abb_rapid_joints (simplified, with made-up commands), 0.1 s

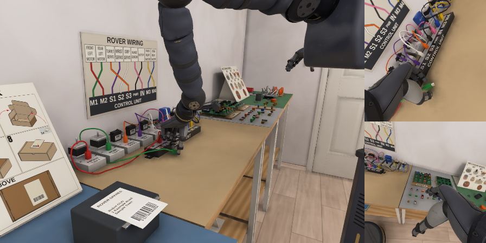R joints 86 82 -90 117 99 -46 14, 466 -274 290, -13 32 -94, 92 39 0, 96, tips 15 -12 123, 21 106 124, 4 106 125, -13 107 122, -28 104 102. L joints 36 91 -100 116 -19 -34 109, 305 455 24, -1 9 -100, -100 -10 0, 16, tips 15 -25 125, 15 -68 126, 7 -44 74, -10 -40 66, -21 -39 60. Torso joints 813. Base. Camera -440 760 335, 88 -39 -25, -40 -92 2
T_ROB_R: MoveAbsJ [86.0,82.0,-90.4,116.7,99.0,-46.2,13.7], v10, fine, tool0;
T_ROB_R: g_MoveTo 96.0;
T_ROB_R: Set_thumb [15.0,-12.1,123.1];
T_ROB_R: Set_index [21.1,105.7,124.2];
T_ROB_R: Set_middle [4.0,106.3,125.3];
T_ROB_R: Set_ring [-12.5,106.7,121.6];
T_ROB_R: Set_little [-28.1,104.4,102.2];
T_ROB_L: MoveAbsJ [36.0,91.2,-100.2,116.2,-19.5,-34.1,109.1], v10, fine, tool0;
T_ROB_L: g_MoveTo 15.8;
T_ROB_L: Set_thumb [15.2,-25.2,124.7];
T_ROB_L: Set_index [15.3,-68.2,125.7];
T_ROB_L: Set_middle [6.6,-43.6,73.8];
T_ROB_L: Set_ring [-9.8,-40.3,66.1];
T_ROB_L: Set_little [-21.2,-39.1,59.5];
Set_torso [812.8];
Set_base [0.0,0.0,0.0];

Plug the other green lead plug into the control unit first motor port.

T_ROB_L: MoveAbsJ [36.0,91.2,-100.2,116.2,-19.5,-34.0,109.2], v10, fine, tool0;
T_ROB_L: g_MoveTo 6.8;
T_ROB_L: Set_thumb [15.2,-32.2,124.7];
T_ROB_L: Set_index [15.3,-62.2,125.7];
T_ROB_L: Set_middle [6.5,-43.8,73.9];
T_ROB_L: Set_ring [-9.8,-40.4,66.3];
T_ROB_L: Set_little [-20.6,-39.3,59.2];
